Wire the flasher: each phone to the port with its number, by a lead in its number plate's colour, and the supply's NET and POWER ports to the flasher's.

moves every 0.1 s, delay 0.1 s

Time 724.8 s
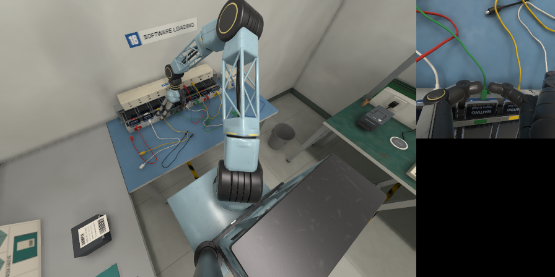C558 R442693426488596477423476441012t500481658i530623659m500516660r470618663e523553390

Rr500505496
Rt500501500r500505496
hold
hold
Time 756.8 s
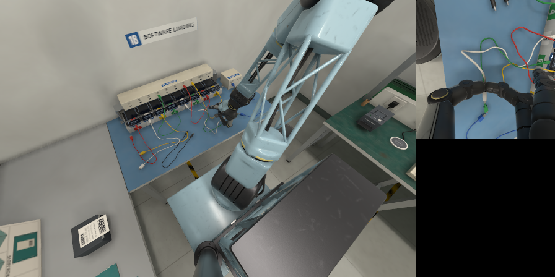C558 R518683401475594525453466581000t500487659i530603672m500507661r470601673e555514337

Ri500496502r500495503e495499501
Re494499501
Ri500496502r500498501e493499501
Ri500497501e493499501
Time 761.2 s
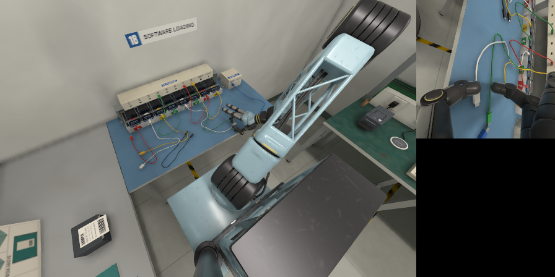C558 R537698402428564528455427552018t500479657i530624657m500520660r470625657e590542352

R500487503495496481500t500512495i500493506m500484491r500493506
R500490505494495477500t500499501i500502499m500502502r500502498e446464496
R500492505493496476500e449469495
R500494505494497477500e452475497
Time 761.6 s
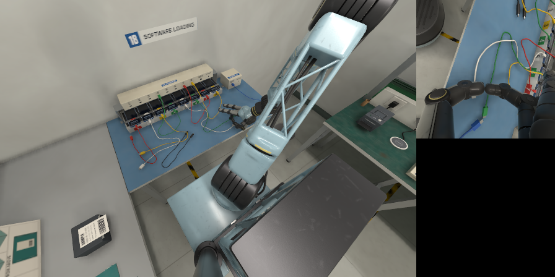C558 R538693404447582519435446553003t500485655i530621660m500511656r470621660e573529351

R500495506495498480500e455482500
R500496505496498484500e458487503
R501497504496499485500e458490505
R500498504496499486500e458492506
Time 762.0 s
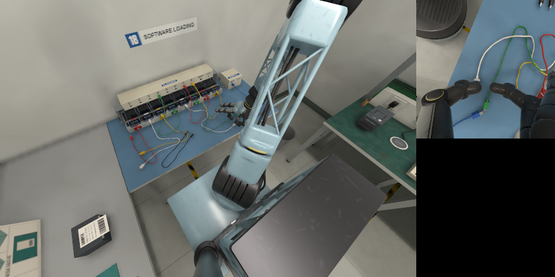C558 R538692405469594511422468554015t500480658i530625657m500518660r470625657e555521350

R500498505496499487500e459494506
R500498505497500488500e460496506
R501498505497500488500e460497506
R500498504497500490500e466499505
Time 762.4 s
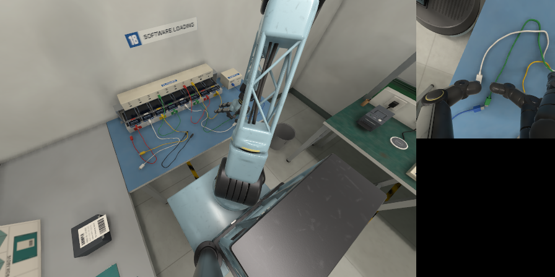C558 R539691407486599507418485555015t500480658i530625657m500518660r470625656e540519353

R500499502
R501500500500500497500
hold
R500500500
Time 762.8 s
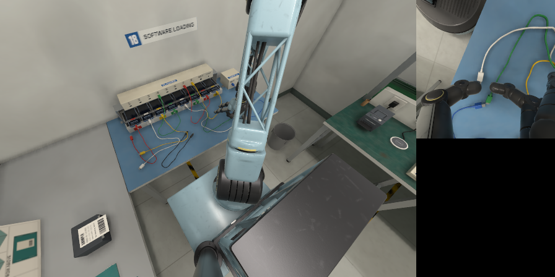C558 R539691408493600505417492555015t500480658i530625657m500518660r470625656e531518354

R500504498500502500500
R499513494499507500500
R497521492499511500500
R497524493500511500500
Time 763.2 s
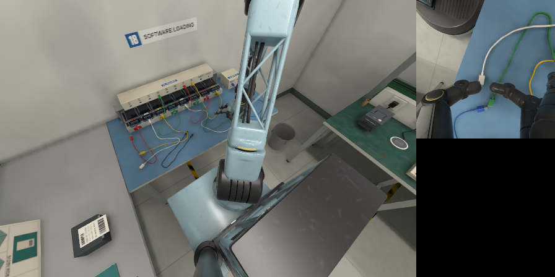C558 R539694406494600504421492560015t500480658i530625657m500518660r470625656e531519355

R499522494500508500500
R500517497
R499514499
R500511499
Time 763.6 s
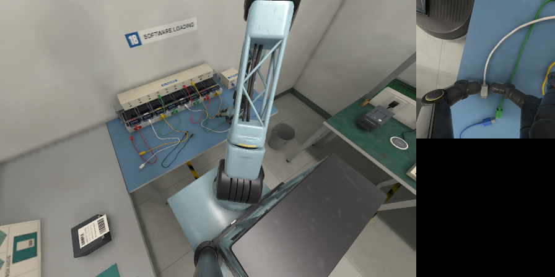C558 R539703404494600505427493568015t500480658i530625657m500518660r470625656e533524362

R500509499
R500504500
hold
hold
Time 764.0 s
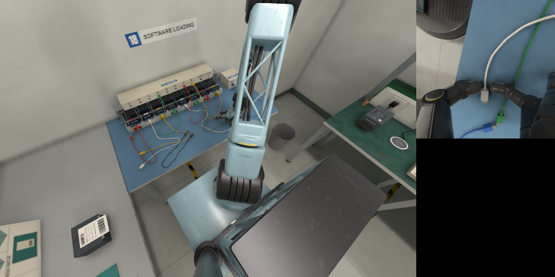C558 R538706404494600505427492568015t500480657i530625657m500518660r470625656e534527365

Rt500503500m500497500
Rt500505500m500495500
hold
Rt500504500m500495500
Rt500503500m500495500
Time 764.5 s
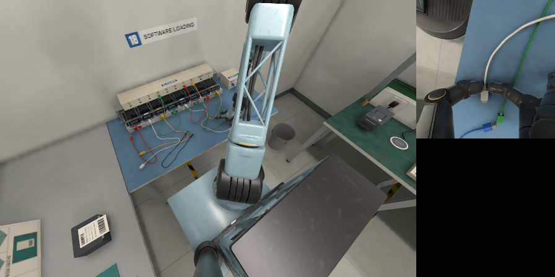C558 R538706404494600505427492567007t500484657i530625657m500514660r470625656e535527365

Rt500503500m500495500
Rt500504500m500495500
Rt500504500
Rt500504500m500499500
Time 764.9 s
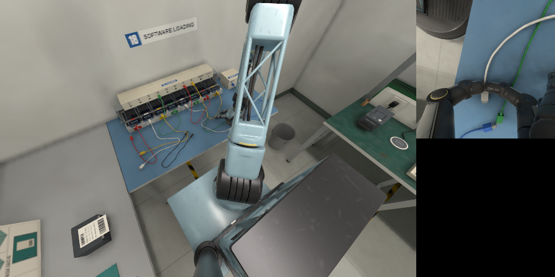C558 R538706404494600505427492567000t500487658i530625657m500509660r470625656e535527365

Rt500502499i500499501m500496498r500499501
Rt500503498i500496503m500494497r500497503
Ri500495505r500496504
R500500500i500495504m500494497r500495504
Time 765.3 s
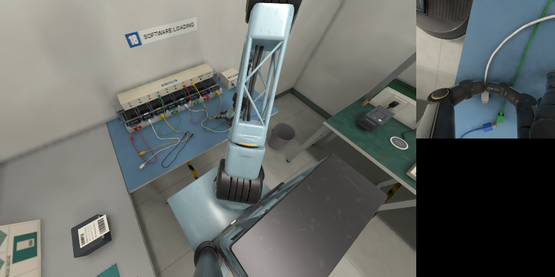C558 R539706404494600505427492568000t500488658i530622659m500509660r470623658e535527365

R500498500i500496504r500495504
R500492500i500497502r500496503
R500484500i500497502m500494497r500497502
R500477500i500500499m500493496r500497502
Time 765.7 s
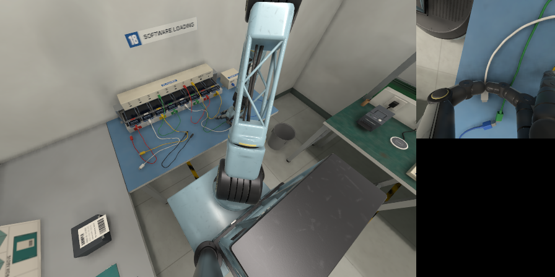C558 R538703404494600505427492567000t500488658i530618663m500508660r470618662e534526364

R500475500t500504497i500503497m500492496r500497503
R500480500m500491495r500497502
R500490500t500505497i500505496r500497503
Rm500490494r500497502
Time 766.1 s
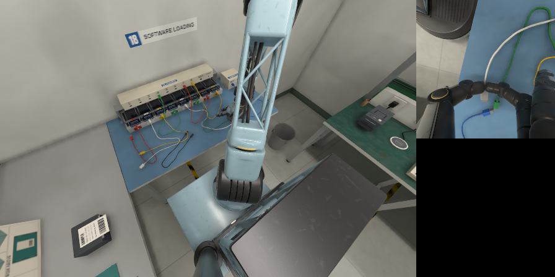C558 R539694404494600505427492567000t500487658i530613667m500508660r470614665e531520356

Rt500506496i500504497m500489494r500497502
Rt500507496i500503498m500489493r500499500
R495496500m500488493r500498501
R485489501t500508495i500501499m500487492r500497502
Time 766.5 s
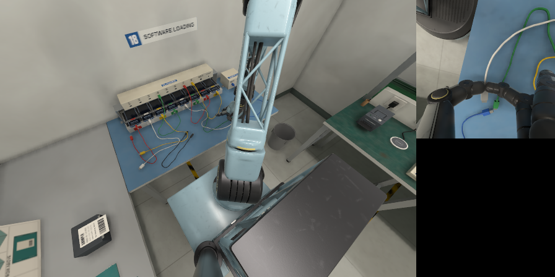C558 R538694404494600505427492568000t500487658i530615665m500508660r470612667e530519356

R472480501
R461473500i500499501m500486491r500496502
R455470500t500509495i500497502m500485491r500497502
R452470499t500510494i500495503m500484490r500496502
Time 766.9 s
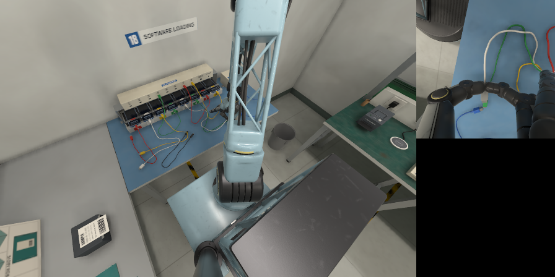C558 R526686405494600505427492567000t500487658i530615665m500508660r470607670e522515349

R450473498r500495503
R449475496t500511493i500495503m500483489r500494503
R448477495i500493504m500482488r500496502
R448478494i500493504
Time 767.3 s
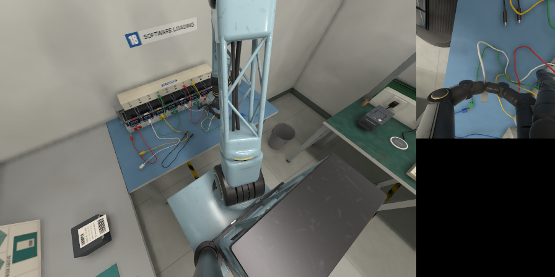C558 R505674403495600505427493568000t500488658i530609669m500508660r470602673e510509337

R447480493500500501500i500493504m500483489r500497501e481493478
R447481494t500509495i500493504m500485491r500495503
R446483497500498501500t500508495i500493504m500487492r500494503
R447486504500493500500t500509494m500485490
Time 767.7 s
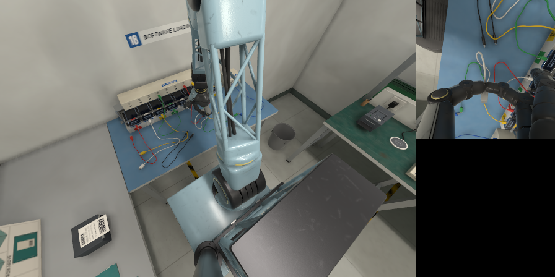C558 R483666401495600506427492567000t500488658i530600674m500508661r470598674e502507327

R451491512500485500500t500511493m500483489
R459499520500476500500
R469506524501469500500i500499500m500482488
R474508524502466501500t500513492m500480486
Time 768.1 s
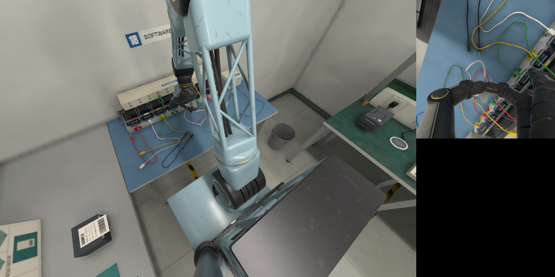C558 R464664407494600504412493546000t500488658i530597676m500508661r470595676e496508329

R475507521502465501500t500514491i500499500m500478485
R476506521501466501500t500515490i500499500m500477483
R477506523501466501500
R478505526502466501500
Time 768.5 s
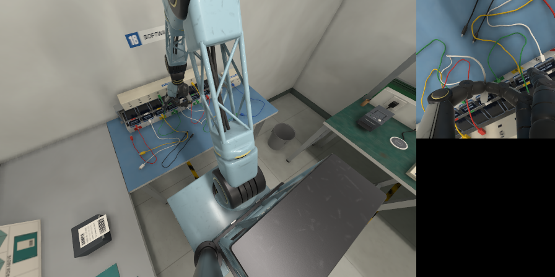C558 R453667416492600502400492498000t500488658i530595676m500508660r470595676e494514340

R477504528502467501500
R473505533501468502500
R473506535501475502500
R477505533501487501500
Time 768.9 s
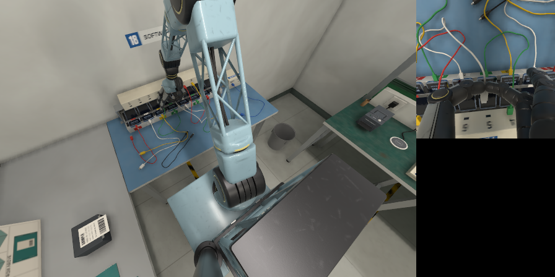C558 R443669428490599499413491452000t500488658i530595676m500508660r470595676e494521353

R484503523e489514515
R491501511t500514491i500499500m500478485e492507505
Rt500512492i500499501m500480487r500499501
Rt500509495i500497501m500485491r500497501
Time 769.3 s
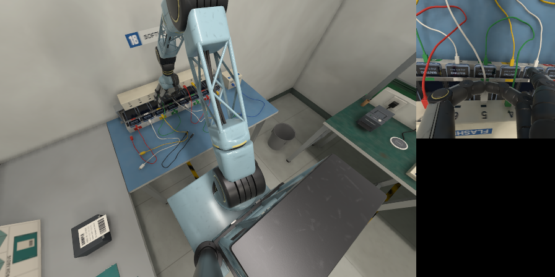C558 R437670436490599499416491446000t500488658i530594676m500508661r470595676e491527360

Rt500507496i500498501m500488493
Ri500499500r500499500
Ri500501500
R498500505496499500500
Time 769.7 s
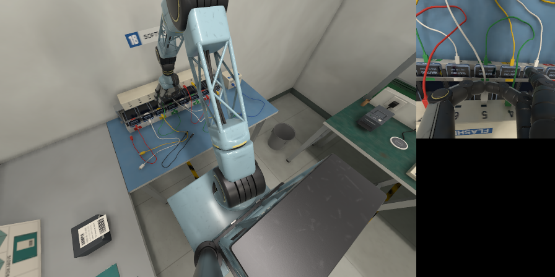C558 R437670436490599499416491447000t500488659i530592677m500508661r470592677e491527360

R495500510493497500500
R495502511494497500500t500508495i500501499m500487492r500502500
R497502506t500510494m500484490
R497502502t500510493m500483489
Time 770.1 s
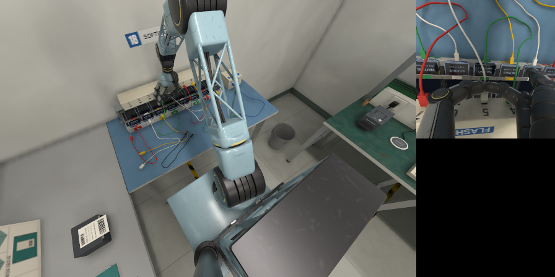C558 R436670439490599492418487445000t500488659i530593677m500508661r470594677e491531365

R497502503i500501500
R497501504500499500500
R498499503500498500500
R497498504500497500500t500511493m500482489
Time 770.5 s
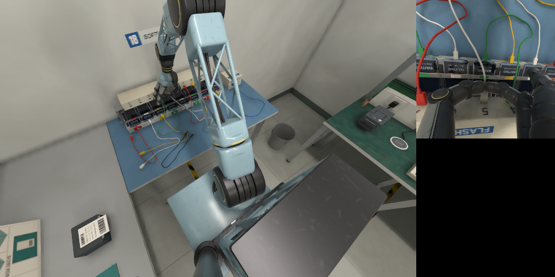C558 R435670441490599492418487444000t500488659i530595676m500508661r470595677e490533367

R496499505500497500500t500512492m500480487
R496499506500497500500t500514491m500478485
R495498506501497500500t500515490m500476483
R494498507501498500500
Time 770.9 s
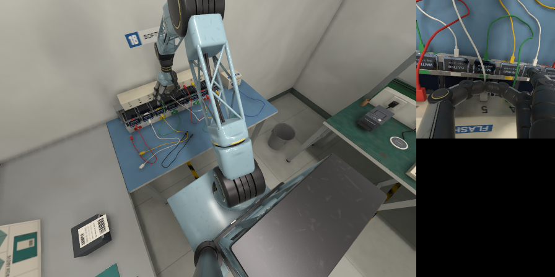C558 R434670442491599491421487441000t500488659i530595676m500507661r470595677e489534368

R494498507
R496499505
hold
hold
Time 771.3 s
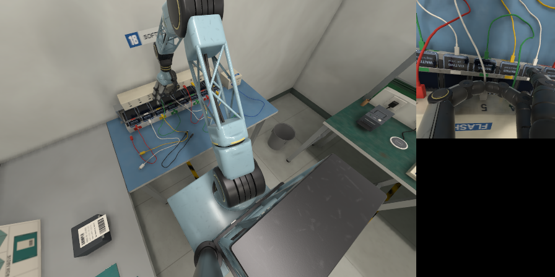C558 R433670442491599491421487440000t500488659i530595676m500507661r470595677e489534369

hold
R497498503
R499498501
R500499499
R501499498
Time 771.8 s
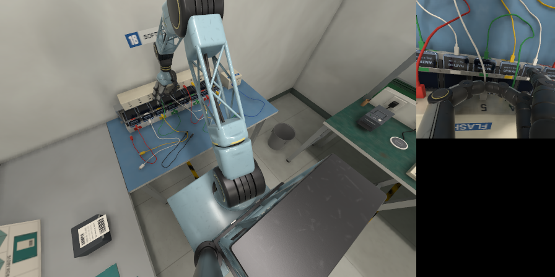C558 R433670442491599491421487440000t500488659i530595676m500507661r470595677e489534368

R501499497
hold
R501499498
hold
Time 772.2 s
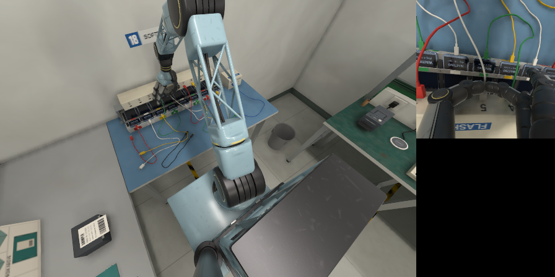C558 R434670442491599492421487440000t500488659i530595676m500507661r470595677e490533367

Rt500516489
Rt500511492i500507497m500483487r500507496
Rt500502496i500517491m500497494r500520488
Rt500494499i500521488m500508498r500521487
Rt500492500i500516489m500511500r500520487
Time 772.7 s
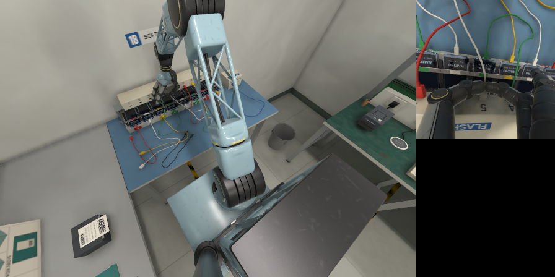C558 R434670442491599491421487440000t500487658i530605671m500508660r470606670e490534367

Rt500492500i500512490m500512501r500513490
Rt500495500i500509492m500506501r500509493
Rt500499500i500512490m500501500
Rr500505496
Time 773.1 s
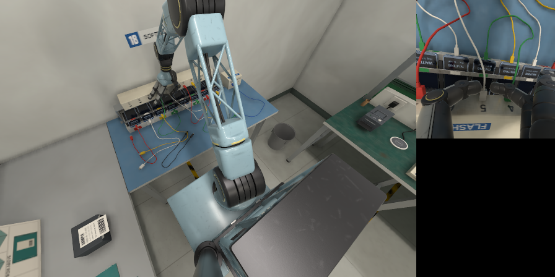C558 R434670441491599491421487439016t500480658i530617663m500519660r470621660e490533367

Ri500505496r500502498
Ri500502498r500501499
Rr500502498
hold
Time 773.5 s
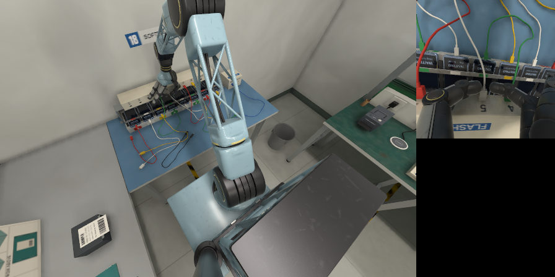C558 R434670441491599491421487440014t500480658i530624658m500518660r470623659e490533367

R501499500t500499500
R503489498
R508478494
R524480484
R541491474
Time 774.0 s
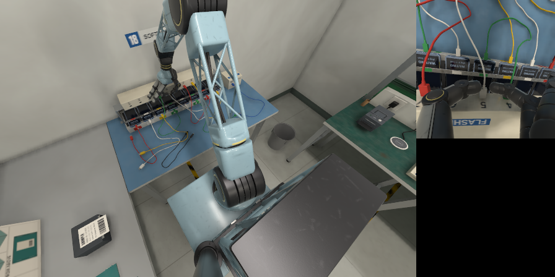C558 R435666440491599492421487440015t500480658i530625657m500518660r470623659e491531365

R552502470
R555507470
R557510475499504500500
R559510482499509500500
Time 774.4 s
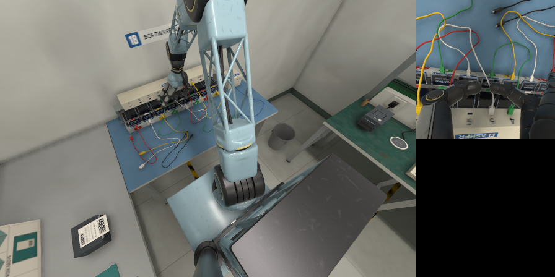C558 R454665429490599492421487439015t500479658i530625657m500518660r470623659e502521356

R561510491499517500500
R561511498499524500500e517494495
R561512505499530500500e514497499
R560511508500533500500
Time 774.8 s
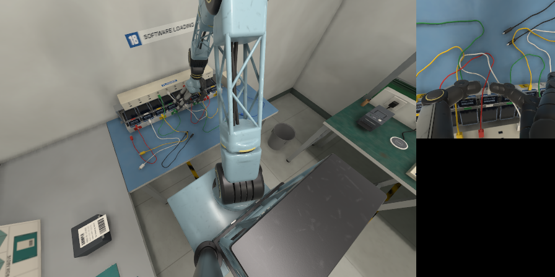C558 R479669424488599494410486459015t500479658i530625657m500518660r470623659e512517352

R558510509500534500500
R556509509500534500500
R555510508500535500500
R555512507501535500500
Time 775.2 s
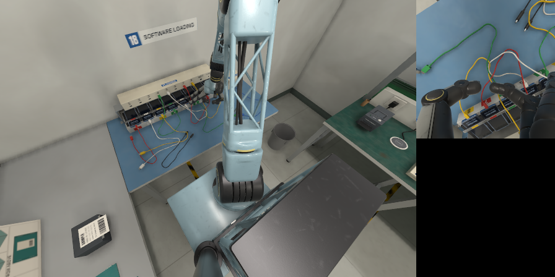C558 R504674428486599500401486506015t500479658i530625657m500518660r470623659e518517353

R556515506501534500500
R556519505501533500500
R555524502501531500500
R554526499501528500500
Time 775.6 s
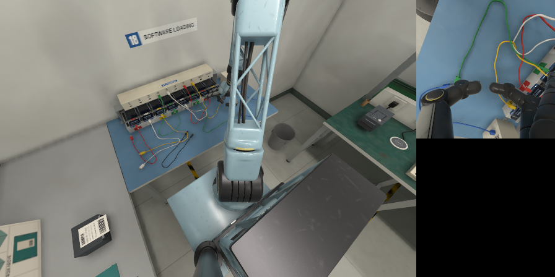C558 R527680431487599507417485553015t500479658i530625657m500518660r470623659e524520356

R545525497501521500500
R533520497501514500500
R518512498500507499500
R506504499500502499500
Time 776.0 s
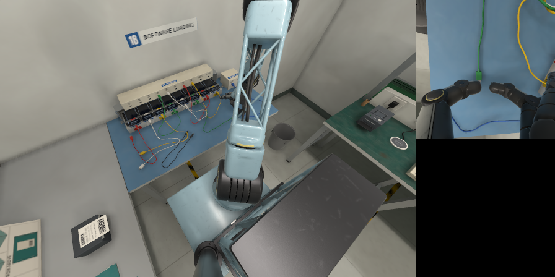C558 R546690430489599512438484577015t500479658i530625657m500518660r470623659e533525362

hold
hold
R495509496500498500500
R490518493500496500500e502507508
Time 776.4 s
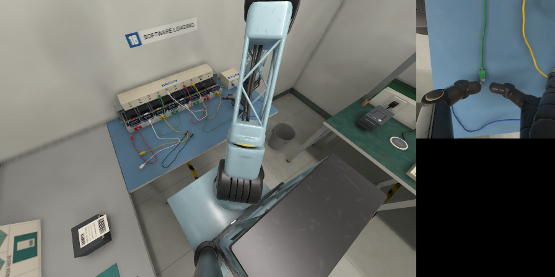C558 R547691430490599512440484578015t500479658i530625657m500518660r470623659e533525363

R490523492500495500500e504510511
R491522493501496500500
R495520495500498500500
R497517498500499500500
